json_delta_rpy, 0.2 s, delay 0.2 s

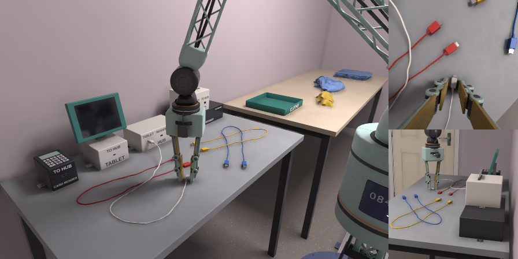R 436 -553 848, 0 0 -100, -55 84 0, 29. Camera 1011 -2 1358, -69 -61 -39, -67 74 1

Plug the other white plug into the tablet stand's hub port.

{"arm": {"grip": 0.00}}
